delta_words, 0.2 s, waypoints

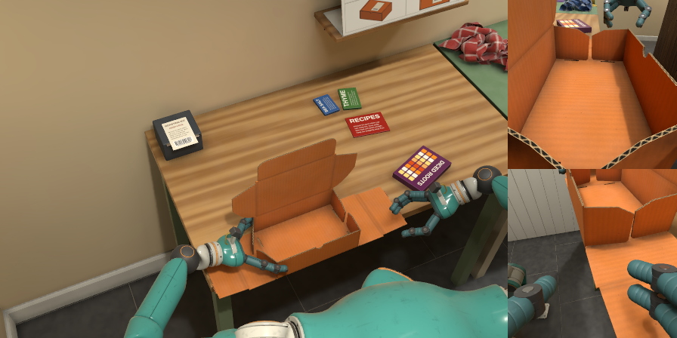R 361 1295 900, -85 49 -17, -21 -2 98, 59, tips 0 -39 146, 12 37 146, -12 38 146. L 17 1308 843, 88 29 37, 39 1 -92, 126, tips 0 82 141, 12 -88 137, -12 -88 138. Base. Camera 1364, -2 77 64, 100 2 0

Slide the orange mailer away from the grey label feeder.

R left 1 tipright 1 close 1t500500500i500500500m500500501 L left 2 down 1 tipaway 0t500490505i500506503m500509504
